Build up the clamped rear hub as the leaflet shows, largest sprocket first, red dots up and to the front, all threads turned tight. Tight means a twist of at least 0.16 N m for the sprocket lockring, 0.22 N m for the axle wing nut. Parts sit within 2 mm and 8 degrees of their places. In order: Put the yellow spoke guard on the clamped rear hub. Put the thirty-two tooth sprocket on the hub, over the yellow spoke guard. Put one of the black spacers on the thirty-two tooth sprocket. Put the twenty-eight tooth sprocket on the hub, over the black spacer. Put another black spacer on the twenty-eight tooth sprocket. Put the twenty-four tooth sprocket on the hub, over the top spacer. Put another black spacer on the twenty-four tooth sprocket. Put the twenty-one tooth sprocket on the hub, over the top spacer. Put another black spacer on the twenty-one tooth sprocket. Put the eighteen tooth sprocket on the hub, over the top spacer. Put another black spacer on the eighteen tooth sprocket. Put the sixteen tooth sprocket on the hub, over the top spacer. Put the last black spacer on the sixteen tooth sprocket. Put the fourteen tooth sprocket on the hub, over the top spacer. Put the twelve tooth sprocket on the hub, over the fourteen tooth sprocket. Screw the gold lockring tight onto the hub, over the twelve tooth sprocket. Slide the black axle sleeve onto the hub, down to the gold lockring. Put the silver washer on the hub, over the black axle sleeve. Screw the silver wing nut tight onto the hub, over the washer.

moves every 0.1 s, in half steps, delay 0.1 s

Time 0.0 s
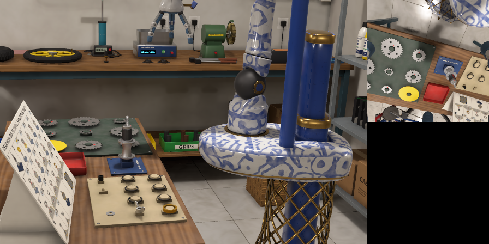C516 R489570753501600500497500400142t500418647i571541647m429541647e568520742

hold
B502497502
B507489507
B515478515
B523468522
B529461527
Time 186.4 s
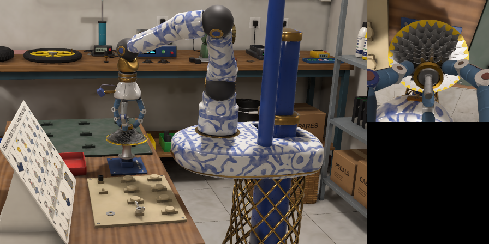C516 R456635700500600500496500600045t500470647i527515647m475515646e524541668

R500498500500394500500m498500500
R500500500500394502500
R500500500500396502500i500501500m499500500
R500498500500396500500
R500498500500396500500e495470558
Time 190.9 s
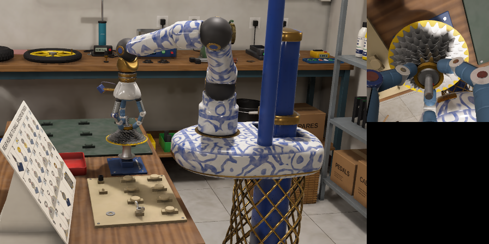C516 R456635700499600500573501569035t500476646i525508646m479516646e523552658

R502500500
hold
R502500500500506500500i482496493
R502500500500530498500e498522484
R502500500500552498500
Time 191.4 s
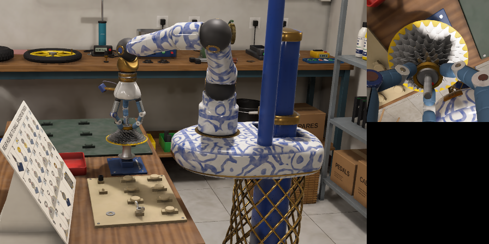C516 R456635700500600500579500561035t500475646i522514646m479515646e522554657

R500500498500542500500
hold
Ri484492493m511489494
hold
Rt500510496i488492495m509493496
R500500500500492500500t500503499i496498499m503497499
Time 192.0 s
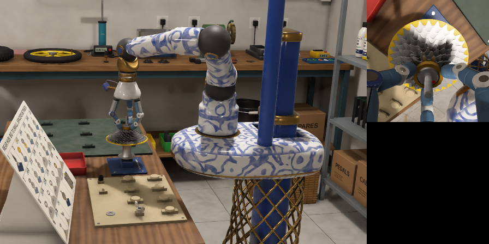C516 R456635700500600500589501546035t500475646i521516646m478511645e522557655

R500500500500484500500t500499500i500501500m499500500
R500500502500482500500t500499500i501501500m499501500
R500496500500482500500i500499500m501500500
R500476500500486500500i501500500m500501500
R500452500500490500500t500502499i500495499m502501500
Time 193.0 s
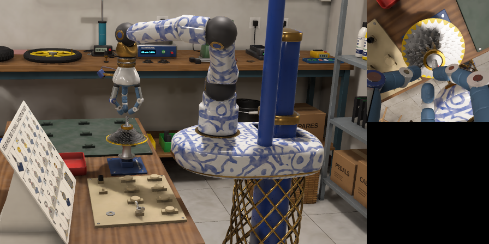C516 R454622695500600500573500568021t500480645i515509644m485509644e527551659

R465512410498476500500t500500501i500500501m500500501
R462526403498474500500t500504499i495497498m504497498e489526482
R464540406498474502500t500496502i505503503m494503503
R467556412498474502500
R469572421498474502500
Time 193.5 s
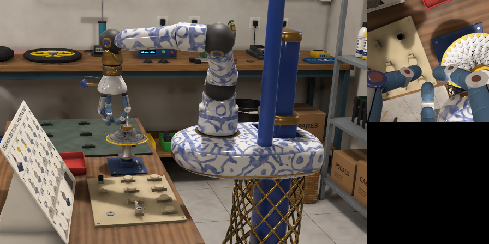C516 R445628671500600501556499583021t500480646i515509645m485508645e523558654

R475588438498474502500
R482596455498474502500e479544479
R490596472498476502500e481542481
R494586485498478502500e484536485
R499566496498484502500e487526490
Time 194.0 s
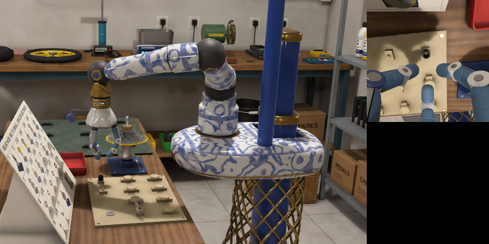C516 R440651658501600501536499593028t500478646i519511647m481511647e517569649

R500546500498490502500e493520493
R500524502498494502500
hold
hold
hold
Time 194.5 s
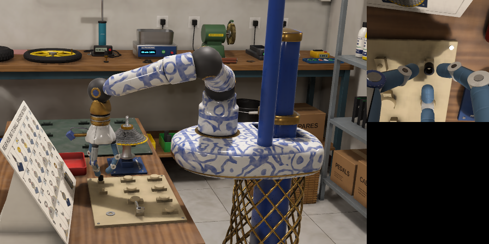C516 R439659658500600500529500596028t500478646i519511647m481511647e516571648

hold
R500510502
R500522502
R500526502
R500520502
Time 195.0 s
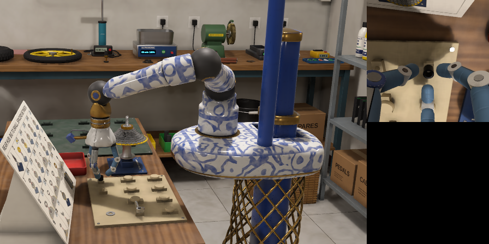C516 R439663658500600500529500596028t500478646i519511647m481511647e515573648

R500510500
hold
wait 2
Rt500505500i495497500m505498500
hold
Rt500505500m505497500
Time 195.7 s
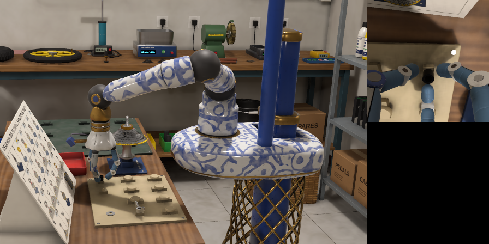C516 R439664658500600500529500596024t500480647i517510647m483510647e515573648

Rt500505500i495497500m505497500
Rt500505500i495497500m505497500
Rt500505500i495497500m505497500
Rt500502499i497498498m503498498
Rt500504498i493496496m507496496
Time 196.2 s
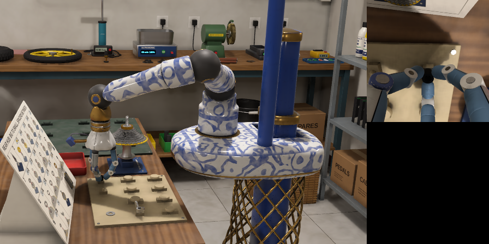C516 R439664658500600500529500596013t500486647i513507648m488507648e515573648

R500498500t500504497
R500490500i494497497m506497497
R502480502
R501472504500496500500
R504460511500492500500
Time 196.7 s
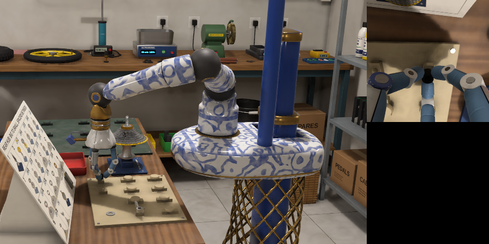C516 R440662658500600500529500596012t500486646i512507647m488507647e516572648

R507448521500486500500e513470510
R513432534500478500500e516458517
R519420549500472500500e520444525
R522412558500468500500e523436534
R523412562502468498500
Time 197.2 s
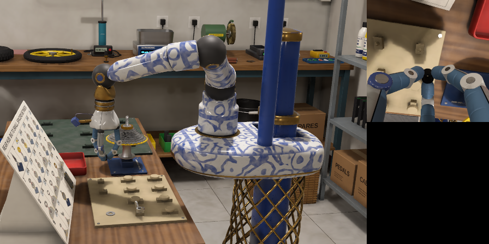C516 R443645667499600499511501599012t500486646i512507647m488507647e521558654

R524414566502468498500
R528418573502468498500
R531430577502468500500
R532446582502468500500e524452544
R531462579502472498500e516462539
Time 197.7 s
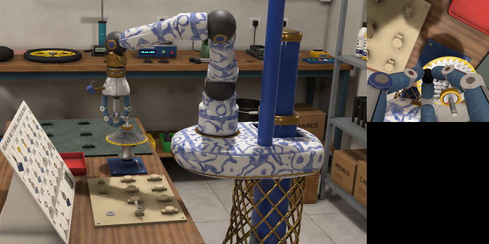C516 R450625685499600499482501598012t500486646i512507647m488507647e528542666

R526480569502478498500e509472532
R519496551502482498500i495496497
R513508536502486498500
R509510524502490500500
R504506511
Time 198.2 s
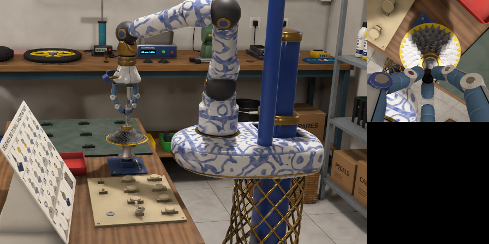C516 R456622699500600499466500594012t500486646i512507647m488507647e529537672

hold
hold
R498502500504500499500
R498506500507500497500
R498510500
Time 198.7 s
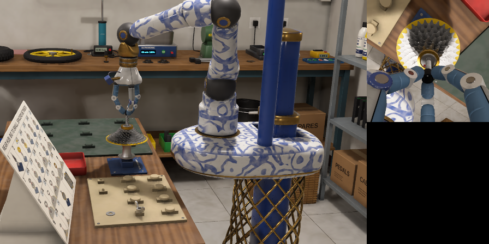C516 R456623700500600502464499593012t500486646i512507647m488507647e529538672

R498514500
R500516500
R500518500
R500522500
R500522500
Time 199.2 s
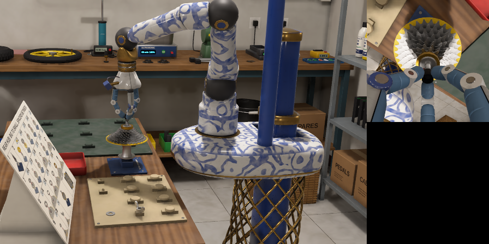C516 R456627700501600503464498593012t500486646i512507647m488507647e528538671

R500520500
R500518500
R500512502
hold
hold
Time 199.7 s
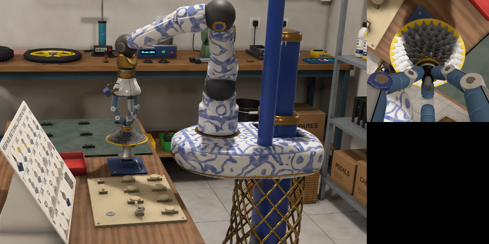C516 R456632700501600503464498593012t500486646i512507647m488507647e526539670

hold
Rt500500501i498498498m503499498
Rt500486505i513507504m488508504
Rt500458506i536521506m469518506
Rt500445502i545527504m455526504
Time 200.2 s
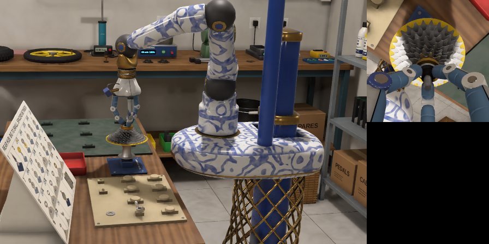C516 R456632700501600503464498593041t500469652i524513651m477513651e526539670

Rt500454497i545527496m455526497
Rt500472494i530518493m468518494
Rt500487496m482510494
Rt500493498
Rt500496499
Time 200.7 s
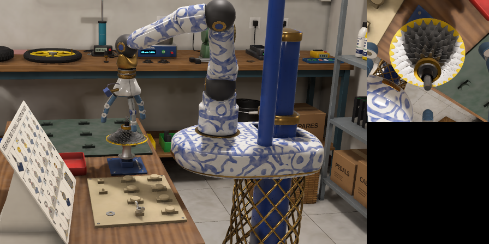C516 R456632700501600503464498593142t500420647i570541647m431540647e526539670

Rt500497499
hold
R500488500t500507500i495497500m505497500
R500466500t500513500i490494500m510495500
R501452494t500512500i490494500m510494500
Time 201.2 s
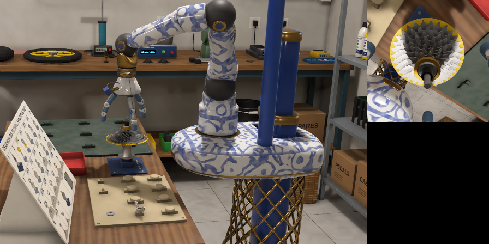C516 R456629700501600503464498593135t500424647i565538647m435538647e527539671

R500452484500498500500t500509500i491494500m509495500
R499468464t500506500i490494500m509494500
R498492443t500505500i490494500m510494500
R500516421500498498500t500505500i490495500m509495500
R498532407498496500500t500507500i490495500m510495500e509530467
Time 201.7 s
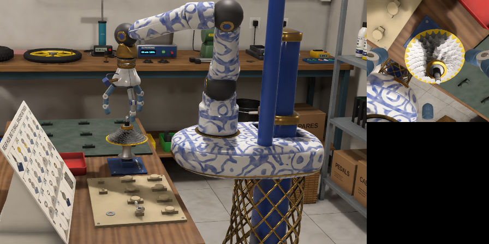C516 R456623689501600503463497593104t500436647i550529647m449529647e532540668

R499542399498496500500t500508500i490494500m510495500e508536463
R499548397498496500500t500508499i490494499m510494499e505538464
R499550399496496499500t500508500i490494495m510494496e501538466
R499552401496496501500t500508500i490494490m510494491
R499554399t500509500i489494487m511494487
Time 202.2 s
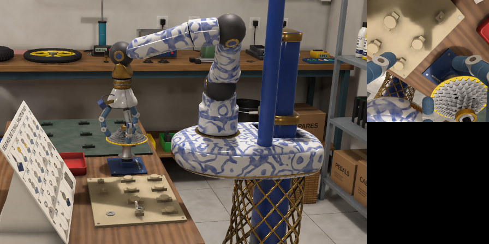C516 R455636662501600503459498591072t500448647i534520642m465520643e533551658

R499554399496496501500t500510497i490494491m510494490
R499552401t500512492i491495495m509495494
R497554400496496499500t500512488i497498498m503498498e491552466
R497554400t500512489i497498499m504498499
R497554400498496502500t500510493
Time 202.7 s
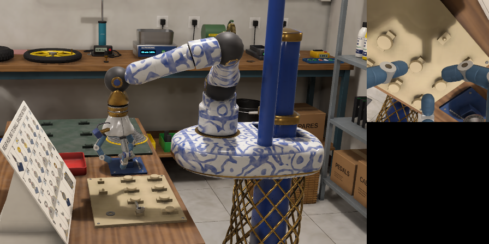C516 R455650636501600502457499590043t500467635i524514632m476514633e530564650

R499552401t500508497m502499500
R499552401496496501500t500497504i497499499m502498499
R498548409t500493503i499500500m500499500e479556481
R497540423t500499499e478550485
R499532439496498501500t500503497e481540489
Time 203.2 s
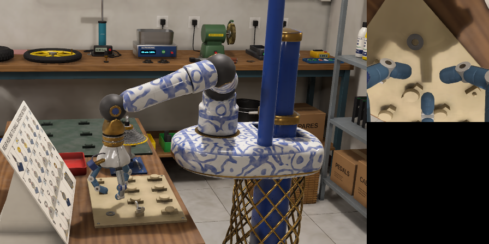C516 R454662611500600502454499589039t500468635i521513632m478512632e525578644

R498522457t500504497
R497512477t500503499m500501500
R498504490t500503499i499499499m502500499
Rt500504499i497498499m504498499
Rt500502500i501500500m500500501
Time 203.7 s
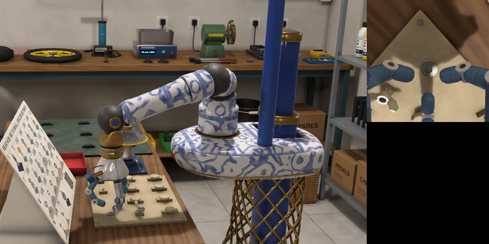C516 R454666605500600500454500589033t500474632i521512632m480512632e522582643

hold
R498504500i502501501
R496512497
R494518497
R496518497
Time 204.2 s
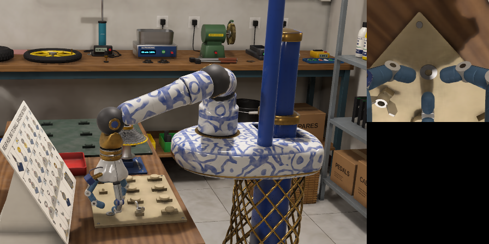C516 R453668605500600500454500589034t500475632i522513632m479512633e522584643

R498514500m499500500
R500512500
R500510500
hold
hold
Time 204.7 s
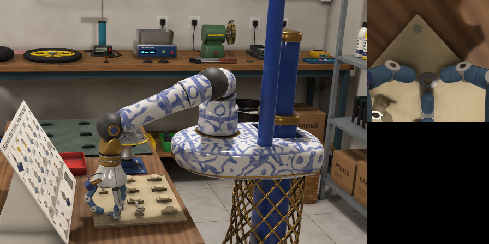C516 R453671604500600500454500589035t500475632i522513632m478512633e521585643

hold
Rt500505500i496498500m505498500
hold
Ri496498500m505498500
Rt500503500i496498500m505497500
Rt500503500i496498500m504497500
Rt500503500i496498500m505497500
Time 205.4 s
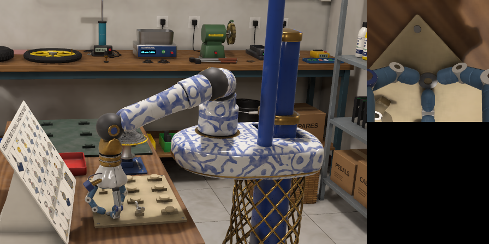C516 R453671604500600500454500589023t500480633i517510632m484509633e521585643

Rt500504500i496497500m505497500
Rt500504500i496497500m505497500
Rt500501499i497498498m503498498
Rt500503497i495497496m505497495
R500498500
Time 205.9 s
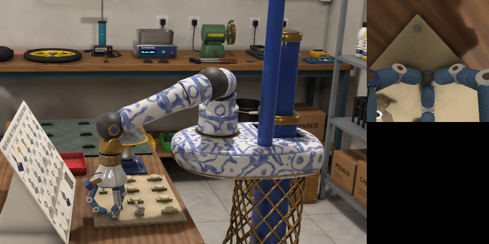C516 R453671605500600500454500589018t500482633i515508634m487508634e521585643

R500490500
R500482502
R499474506500498500500
R499466518500494500500
R501458536500490500500
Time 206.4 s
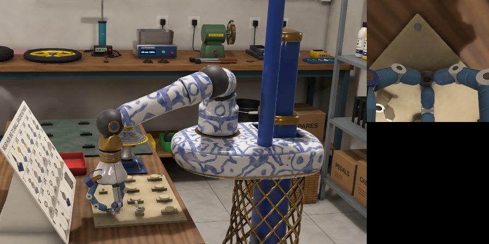C516 R453667605500600500453500588018t500482633i515508633m486508633e522581644

R502452555500486500500e523456509
R503452571500484498500e526450514
R504452583502482498500e523446520
R502452591502482500500e520440525
R502452593502482500500e518442527
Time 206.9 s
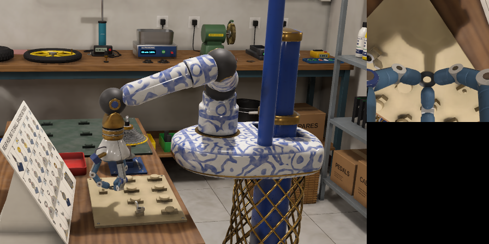C516 R454655623500600499441501581018t500482633i515508633m486508633e528567648

R502452595502482500500e514442530
R502452597502482500500e511444534
R501450599502482498500e509444536
R502450597502484498500e505448537
R502452597502482500500e504448541
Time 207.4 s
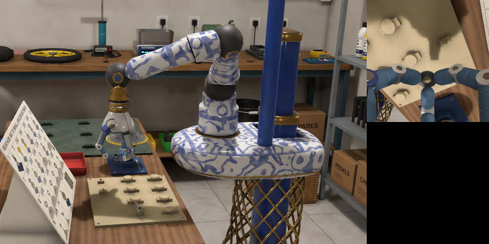C516 R454642648500600499429501570018t500482633i515508633m486508633e531552658

R504452598502482500500e503450545
R503450600502482500500e501450547
R501454599502482498500e499454546
R501458599504482499500
R501464599504482501500i495498496m504497498
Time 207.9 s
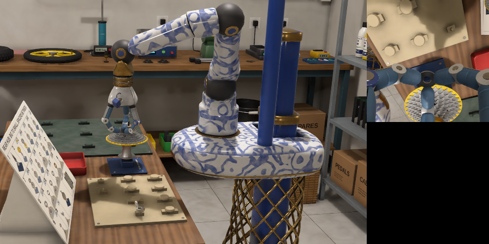C516 R455630674500600499418501558018t500482633i515508633m486508633e532538671

R501472599502482500500
R501482591502486500500
R501490577502488500500
R500498557502490500500
R498508540502492500500e486496510
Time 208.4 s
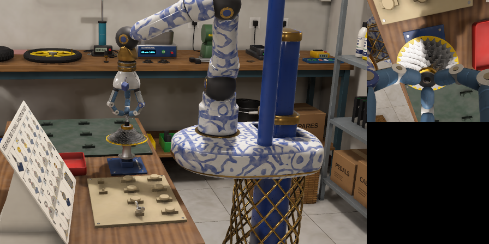C516 R456625696500600499411500546018t500482633i515509632m486508633e529530683

R496510526t500502498i496498498m504498497
R499506510502498500500i497498498
hold
R500500500
hold
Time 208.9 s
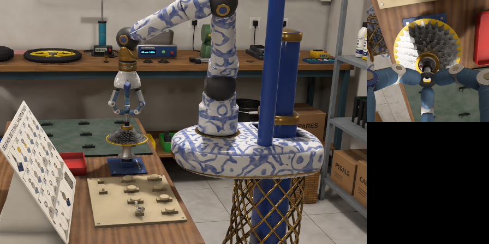C516 R456627700500600500410500543018t500482632i515508632m486507633e528530683

R500500500504500501500
R500504500508500501500
R500508500508500501500
R500510500
R500514502
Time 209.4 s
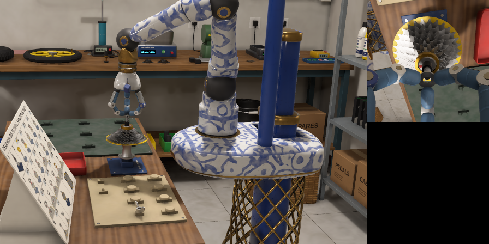C516 R456628700499600504410498543018t500482632i515508632m486508633e528532680

R500516502
R500518500
R500518500
R500514500
R500506500
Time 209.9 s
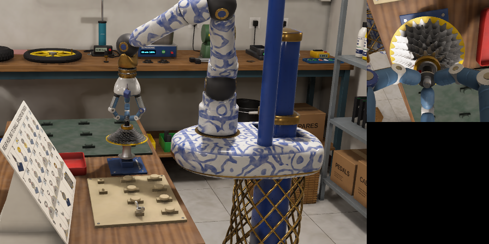C516 R456632701499600504410497543018t500482632i515508632m486508633e527532680

hold
hold
Rt500500501i499500500m501500500
Rt500487509i511507510m489507510
Rt500467516i533520517m466520517
Rt500450514i550529514m449529513
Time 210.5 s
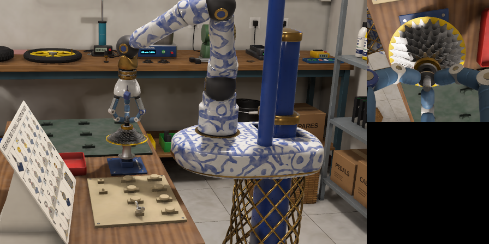C516 R456633701499600504410497543031t500475638i520512638m481511639e526532679

Rt500451505i545526504m454527503
hold
Rt500485497
hold
Rt500497499
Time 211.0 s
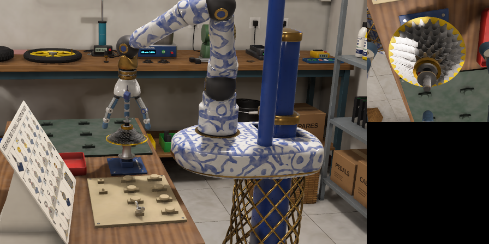C516 R456633701499600504410497543142t500419647i570541647m430541647e526532679

R500488500t500510500i496497500m504497500
R500464500500496500500t500513500i491494500m509494500
R501450492500490498500t500512500i491494500m510494500
R503450478500484498500t500508499i491495499m509495499
R508464457500480500500t500506499i491495499m509495499
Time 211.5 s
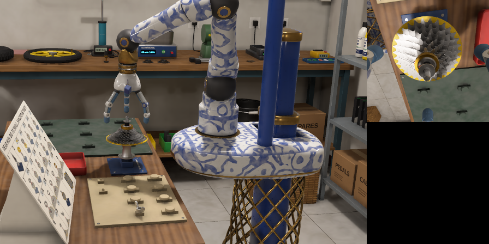C516 R456625700499600504408498539124t500431647i561535647m439535647e530531682

R513482437498478500500t500505500i491495500m510495500
R516500419498478498500t500505500i490494500m511494500e522510485
R517510403498474498500t500506500i489494500m511494500e520514477
R520518396498472498500t500507500i490494500m510494500
R522524396498472500500t500508500i490494500m510494500
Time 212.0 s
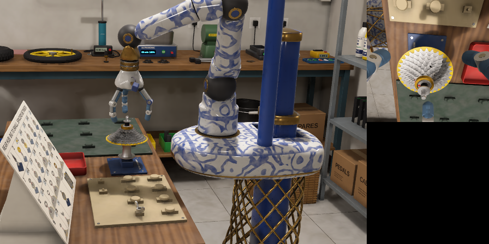C516 R460623680499600504402499518095t500440646i547527647m454527646e537533678

R520534396496470499500t500508500i490494500m510494500
R519540398496470499500t500508500i490494500m510494500
R519546398496470497500t500508500i489494500m510494500e498530461
R519548400496472499500t500510500i489494500m510494500
R519548402496472499500t500512500i490494500m509495500
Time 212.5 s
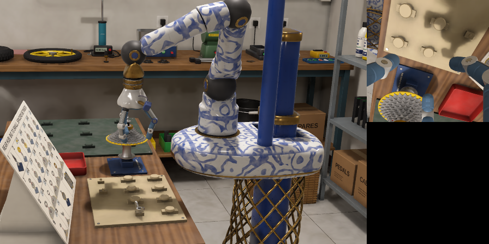C516 R465633653500600503400500492064t500453646i532518647m469518647e537540669

R519548402496470499500t500512500i495497500m504498500
R517548401496470499500t500512500i496498500m504498500e494542459
R517548401496472499500t500505500m501499500e494546457
R519548402496472499500t500502499i493496498m507496498e490548458
R519548402496472499500t500502500i499500500m501499500e488548462
